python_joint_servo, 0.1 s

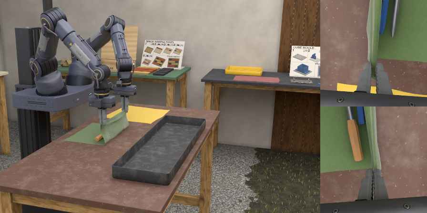R joints 26 37 5 95 -31 44 -88, 468 -375 103, 1 0 -100, 100 -2 1, 2. L joints -32 67 8 75 -29 55 -35, 469 -121 103, 0 0 -100, -100 1 0, 8. Torso joints 573. Base. Camera 1222 -1916 618, -29 92 -25, 95 30 1
right.servo_j([0.448, 0.641, 0.092, 1.664, -0.548, 0.768, -1.543])
right.gripper.move(0.002)
left.servo_j([-0.558, 1.164, 0.137, 1.302, -0.506, 0.953, -0.602])
left.gripper.move(0.008)
torso.move(0.573)
base.move(0.000, 0.000, 0.000)

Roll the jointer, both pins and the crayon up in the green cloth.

right.servo_j([0.468, 0.620, 0.069, 1.760, -0.574, 0.688, -1.529])
right.gripper.move(0.004)
left.servo_j([-0.582, 1.153, 0.124, 1.397, -0.515, 0.881, -0.547])
left.gripper.move(0.006)
